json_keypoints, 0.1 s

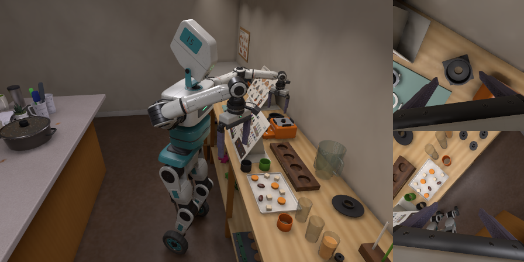R 430 -360 362, 0 0 -100, -42 -91 0, 128. L 456 625 106, 1 0 -100, 93 -37 0, 128. Base. Camera 667 -1151 932, -39 76 -51, 90 44 -2
{"right": {"points": [429.8, -359.5, 481.6, 460.9, -292.8, 361.3, 398.8, -427.1, 361.8]}, "left": {"points": [455.4, 624.0, 225.7, 524.6, 597.0, 106.0, 387.6, 652.1, 105.4]}, "base": [0.0, 0.0, 0.000]}

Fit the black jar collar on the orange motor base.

{"left": {"points": [455.4, 624.1, 218.7, 524.6, 597.0, 99.0, 387.6, 652.1, 98.4]}, "base": [0.1, 0.0, 0.000]}
